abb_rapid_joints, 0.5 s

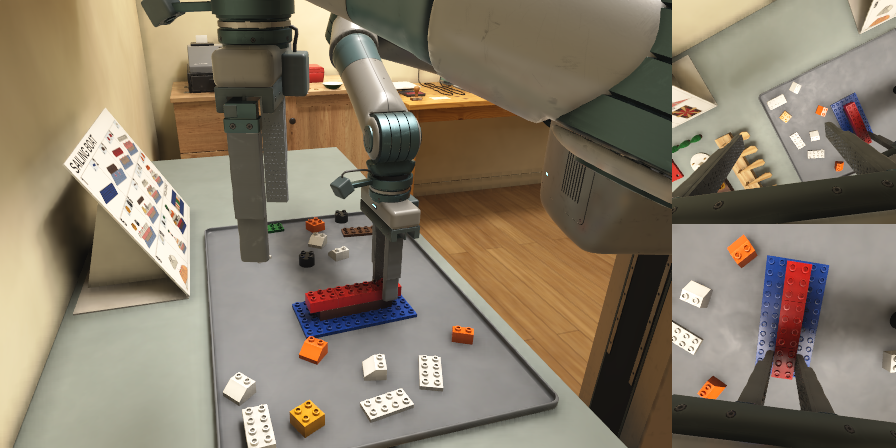R joints 108 1 -111 113 -80 65 86, 431 87 844, 0 0 -100, 35 -94 0, 33. L joints 119 53 -96 97 109 -105 46, 574 350 1091, 0 0 -100, 0 -100 0, 128. Torso joints 606. Camera 487 804 1295, 3 -91 -42, -100 -4 0
T_ROB_R: MoveAbsJ [108.2,1.1,-110.9,113.1,-80.4,64.7,86.2], vmax, fine, tool0;
T_ROB_R: g_MoveTo 33.3;
T_ROB_L: MoveAbsJ [118.6,52.6,-95.6,97.1,109.4,-104.7,46.2], vmax, fine, tool0;
T_ROB_L: g_MoveTo 128.0;
Set_torso [606.2];

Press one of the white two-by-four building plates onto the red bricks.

T_ROB_R: MoveAbsJ [109.2,1.3,-109.5,113.0,-78.6,65.8,85.1], vmax, fine, tool0;
T_ROB_R: g_MoveTo 42.7;
T_ROB_L: MoveAbsJ [118.7,52.6,-95.6,97.2,109.4,-104.7,46.3], vmax, fine, tool0;
